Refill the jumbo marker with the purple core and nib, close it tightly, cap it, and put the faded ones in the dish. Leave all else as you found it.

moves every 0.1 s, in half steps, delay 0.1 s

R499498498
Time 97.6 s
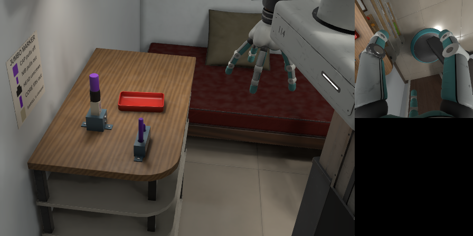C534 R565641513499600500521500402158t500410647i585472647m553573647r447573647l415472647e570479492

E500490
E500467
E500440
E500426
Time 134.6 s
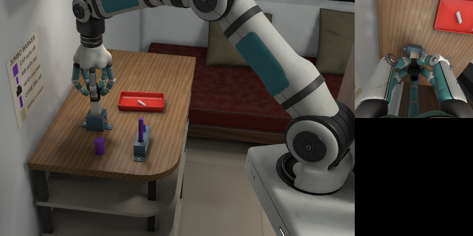C534 R449671531500600500567500426038t500473646i526492646m516521647r484522647l475492646e526575473

R503498498500504500500
R503498498500532500500i499500500
R502498499500562500500
R502498499500584500500
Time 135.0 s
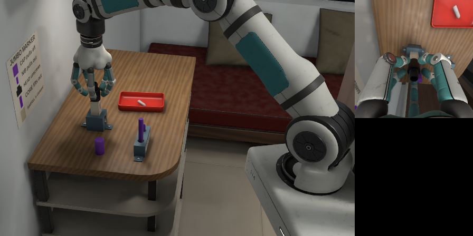C534 R449671531500600500548500412038t500473647i526492646m516522647r484523646l474492646e526575473

R502498499500596500500
R502496499500602500500
R503496498500602500500
R503498498500602500500
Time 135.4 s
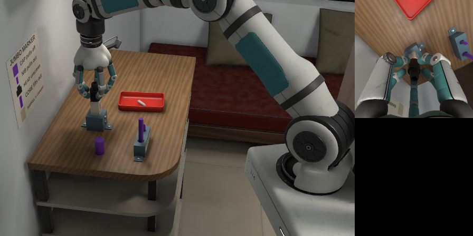C534 R449671531500600500475500403038t500473647i526492646m516522647r484523646l474492646e526575473

R502498499500602500500
R502498499500602500500
R502498499500602500500
R502498499500602500500
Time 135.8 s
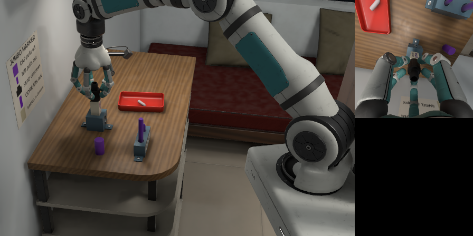C534 R449671531500600500415500448038t500473647i526492646m516522647r484523646l474492646e526575473

R503498498500602500500
R503498498500604500500
R502496499500604500500
R502498499500602500500
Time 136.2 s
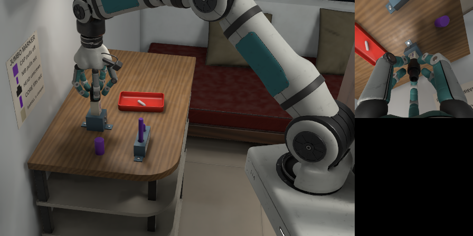C534 R449671531500600500401500514038t500473647i526492646m516522647r484523646l474492646e526575473

R503498498500602500500
R503498498500602500500
R502498499500602500500
R501498497500602500500
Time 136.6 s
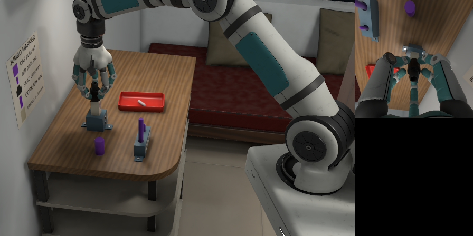C534 R449672531500600500447500585038t500473647i526492646m516522647r484523646l474492646e526575473

R501498497500602500500
R503496498500602500500
R504498500500600500500
R502498499501590502500
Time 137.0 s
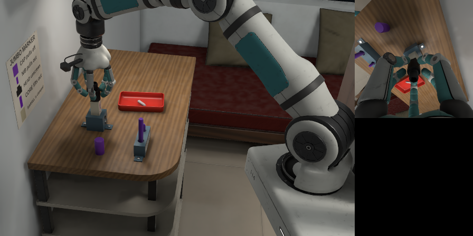C534 R449672531500600500520500598038t500473647i526492646m516522647r484523646l474492646e526575473

R502498499501574502500t500502500i499500500m499498500r501499500l501500500
R503496498500544500500t500505500i496501500m497496500r502496500l504501500
Rt500505500m497496500r502496500
R502498499t500505500i496502500m497496500r503496500l504501500
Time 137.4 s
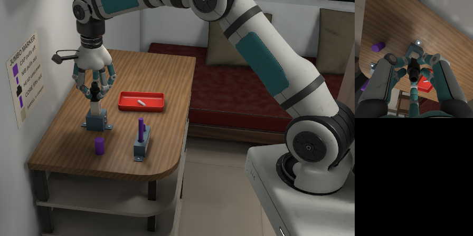C534 R449672531500600500554500584031t500477647i523492647m514519647r486520647l477492646e526575473

Rt500505500i495502500m497496500r503496500l504502500
Rt500500499m499499500r503496500l504502500
Rt500499499i495501500r500499500l502501500
Rt500506497i495501497m496494496r503495497l505501497
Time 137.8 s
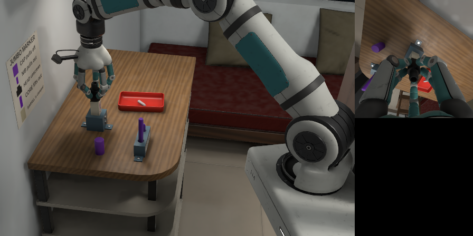C534 R449671531500600500553500585028t500477646i520493647m513518647r487518647l479493647e526575473

Rt500512495i488504493m491487492r508489493l512504493
Rt500517493i480507488m487482488r513483488l519507489
R503496498500496500500t500516492i480507487m486482487r513482487l520507488
R503496498500468500500i481506488
R503496498500438500500l520505489
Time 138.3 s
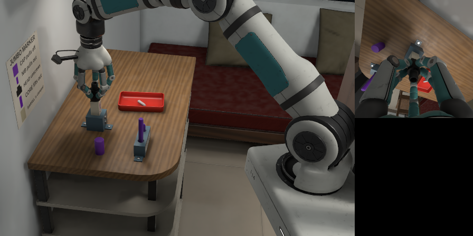C534 R449672531500600500550500587024t500480646i518494646m512516646r488516646l480494646e526575473

R503496498501416502500
R503496498501404502500
R502496499500398500500
R503496501500398500500
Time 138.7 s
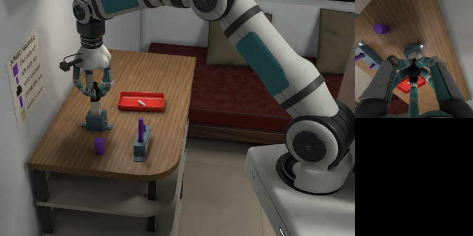C534 R449672531500600500487500599024t500480646i518494646m512516646r487516646l480494646e526575473

R503496501500398500500
R503494501500398500500i482505489r514484488l519506489
R502494499501396502500
R502494499501396502500
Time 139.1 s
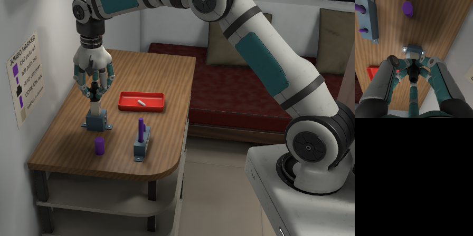C534 R449672531500600499421501561024t500480646i518494646m512516646r488516646l480494646e526575473

R502494499501398502500
R502494499500398500500
R502494499500398500500
R502494499501398502500
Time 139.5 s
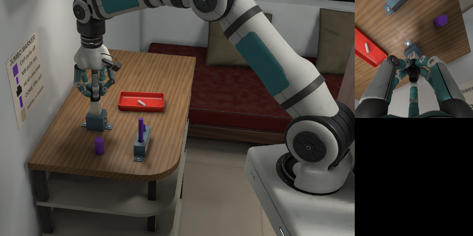C534 R449672531500600499401500488024t500480646i518494646m512516646r488517646l480494646e526575473

R502494499501398502500
R500494500501398502500
R500494500500398500500
R502494499500398500500t500516491m485483488
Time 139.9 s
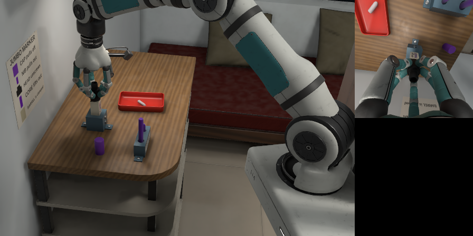C534 R449671531500600500437500422024t500480646i518494646m512516646r488517646l480494646e526575473

R502494499501396502500
R502494499501396502500
R501494497500398500500
R501494497500400500500
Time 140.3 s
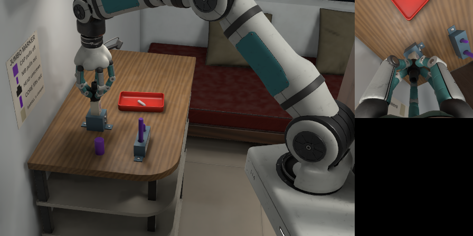C534 R449671531500600500510500400024t500480646i518494646m512516647r488517646l480494646e526575473

R501492497501410502500
R501492497501426502500
R501494497500456500500
R502494499500484500500
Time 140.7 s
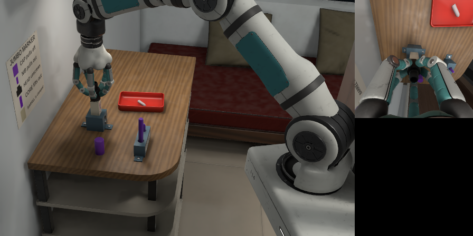C534 R449671531500600500565500424024t500480646i518494646m512516647r488517646l480494646e526575473

Rt500516491i482506490m485483487
hold
Rt500513493i487504492m488487490r510487491l515504492
Rt500504498i495501498m496495498r504495498l505501498
Rt500499500i500499500m500501500r500501500l499500500
Ri501500500
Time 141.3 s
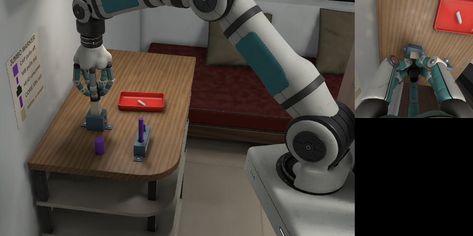C534 R449671531500600500567500426027t500479647i520494647m513517647r487518647l479494646e526574473

Rm500500499r500500499
Rt500499499i500500499m500500499r500500499l500500499
Rt500497499i502499499m501502499r498502499l497499499
Rt500494500i505498499m503504499r497504500l495498500
Rt500496501i505498500r497503500
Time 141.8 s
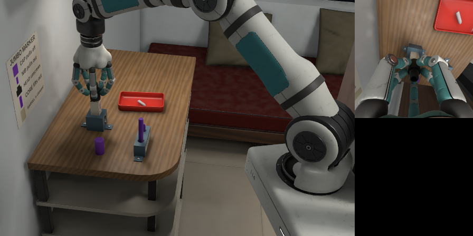C534 R449671531500600500567500426033t500475646i522493646m514520646r485520646l476493646e526574473

Rl498499501
R503498498500506500500
R503498498500532500500
R502498499500562500500
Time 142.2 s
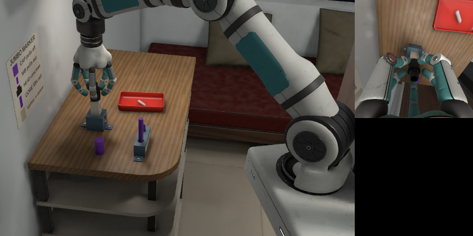C534 R449671531500600500559500420039t500473647i526492646m516522646r484522646l474492646e526574473

R502498499500584500500m500499500r501500500
R502498499500596500500
R503496498500602500500
R503498498500602500500
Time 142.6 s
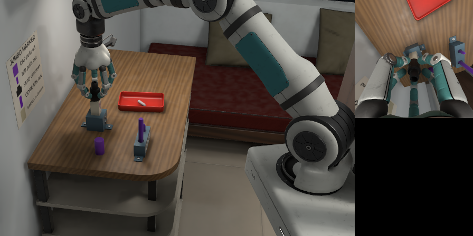C534 R449671531500600500494500400038t500473647i526492646m516522646r484522646l474492646e526575473

R502498499500602500500
R501498497500602500500
R501498497500602500500
R503498498500602500500
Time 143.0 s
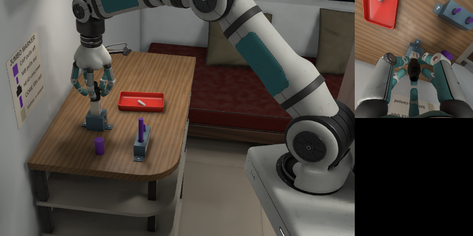C534 R449671531500600500426500433038t500473647i526492646m516522646r484522646l474492646e526575473

R503498498500602500500
R502496499500602500500
R502498499500602500500
R502498499500602500500
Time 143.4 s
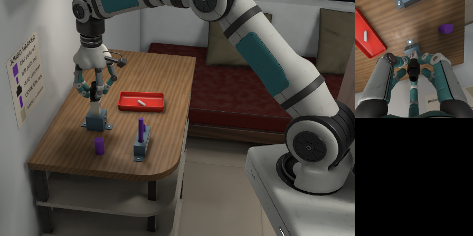C534 R449671531500600500400500494038t500473647i526492646m516522646r484522646l474492646e526575473

R502498499500602500500
R502498499500602500500
R503498498500602500500
R503496498500602500500
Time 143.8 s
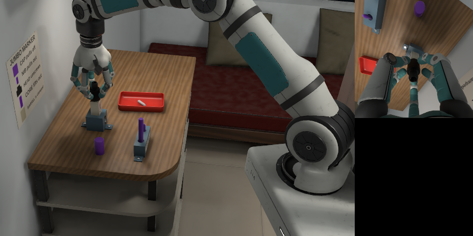C534 R449671531500600500431500572038t500473647i526492646m516522646r484522646l474492646e526575473

R502496499501602502500
R502498499501602502500
R503498498500602500500
R503498498500602500500
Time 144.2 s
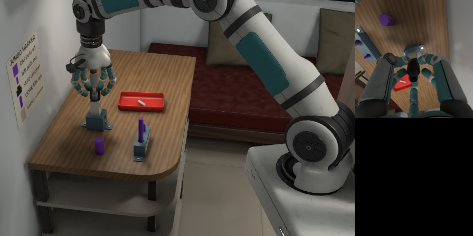C534 R449671531500600500501500600038t500473647i526492646m516522646r484522646l474492646e526574473

R502498499500592500500
R502498499500574500500t500502499i499500500m499500500r500499500l502500500
R503498498500544500500t500506499i496501500m497497500r502496500l505501500
Rt500505500
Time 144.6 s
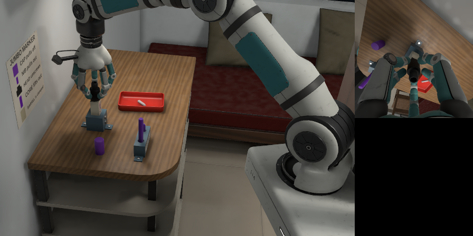C534 R449671531500600500553500585035t500476646i525492646m515521646r485521646l476492647e526575473

Rt500504500i496501500m497497500r503496500l505501500
R502498499t500504500i496501500m497496500r503496500l505501500
Rt500499500i496501500r503496500l505502500
Rt500499500i496501500m499498500r500501500l500500499
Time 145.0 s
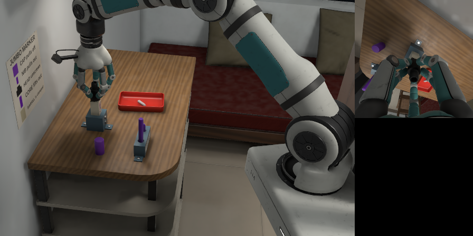C534 R449671531500600500554500584028t500478647i521493647m513518647r487518647l480493648e526575473

Rt500506497i494502496m496494496r505494496l508503495
Rt500512495i486505492m491488492r509487492l516505491
Rt500512495m491488492r510487492
R502496499500494500500t500510495m492488493
R502496499500468500500l515505492
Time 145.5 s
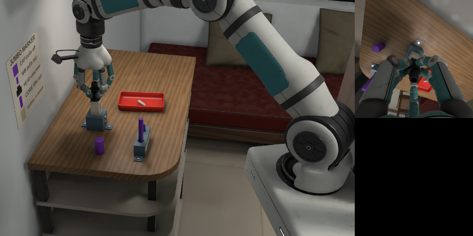C534 R449671531500600500553500585025t500480646i520493646m512517646r488517646l481493646e526575473

R502496499501438502500l515506492
R502496499501416502500
R502496499500404500500t500511495i486504493m492487492r509487492
R502496499500398500500t500512494i484505491m490485491r510485490l518507490
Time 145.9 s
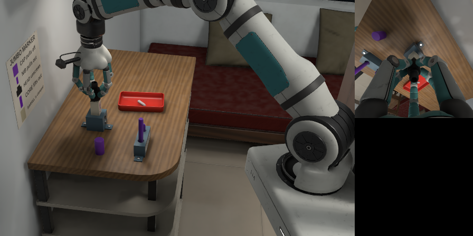C534 R449671531500600500515500599025t500480646i520494646m512517646r488517646l481493646e526574473

R502496499500398500500t500514493i482506490m489484489r512483489l520508489
R502496499500398500500t500514492i482506489m489483488r512483488l521508487
R502496499500398500500
R502494499501398502500
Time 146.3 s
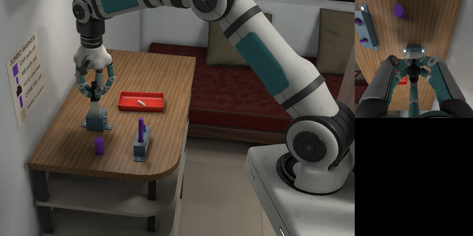C534 R449671531500600500434500575024t500480646i519493646m511517646r488517646l481493646e526575473

R502494499501398502500
R502494499500396500500
R502494499500396500500
R502494499500398500500
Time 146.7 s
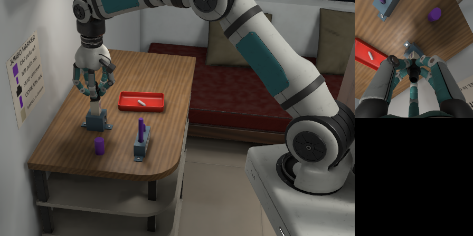C534 R449671531500600500400500508024t500480646i519493646m512516646r488517646l481493646e526575473

R502494499500398500500
R502494499501398502500
R502494499501398502500
R502494499500398500500m489483489l520509488
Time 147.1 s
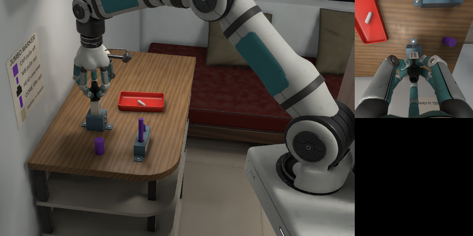C534 R449671531500600500423500436024t500480646i519493646m512516646r488517646l481493646e526574473

R502494499500398500500
R502494499500398500500
R502492499500396500500
R502492499501396502500
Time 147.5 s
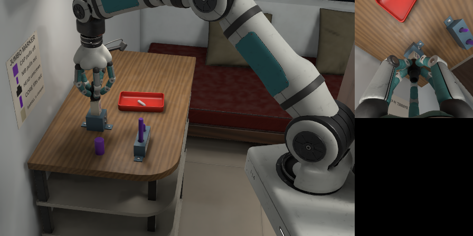C534 R449671531500600500490500401024t500481646i519493646m512517646r489517646l481494646e526575473

R502492499501400502500
R503492498500410500500
R503492498500426500500t500514492i483507490
R502494499500456500500
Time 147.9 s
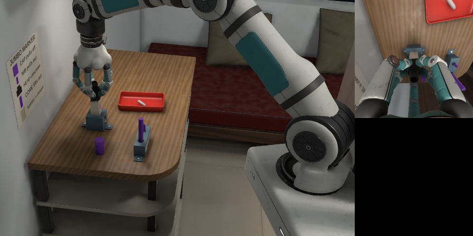C534 R449671531500600500557500418024t500481646i519493646m512517646r489517646l481494646e526574473

hold
hold
R503492498501500502500
hold
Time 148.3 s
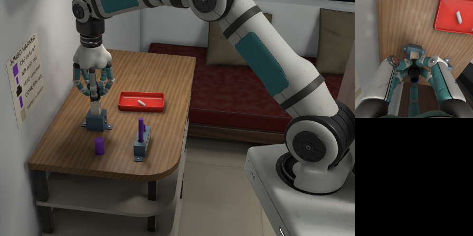C534 R449671531500600500567500426024t500481646i519494646m512517646r489517646l481494646e526574473

hold
Rt500511495i487505493m491487492r509486492l516506491
Rt500504499i495502498m497495498r503495498l505502498
Rt500499500i501500500m500501500r500501500l499500500
hold
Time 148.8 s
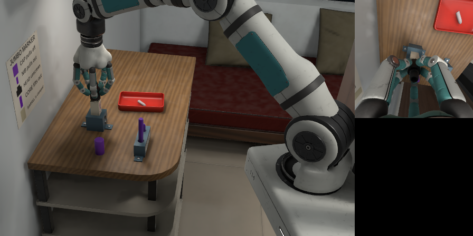C534 R449671531500600500567500426027t500479647i521493646m512518647r488518647l480493647e526574473

R502496499t500500499m500500499r500500499l500500499
Rt500500499i500500499m501500499r500500499l500500499
Rt500497499i503499499m502502499r498502499l498499499
Rt500495500i504498500m503503500r497503500l496499500
Rt500497500i503499500l497499500
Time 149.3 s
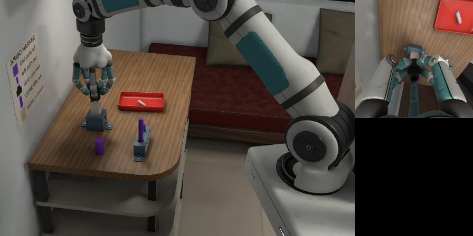C534 R449670531500600500567500426031t500477646i523493645m514519646r487520646l478493646e526574473

Rt500498500l497499500
R503498498500506500500t500499500
R503498498500532500500i501500501
R502498499500562500500t500499501
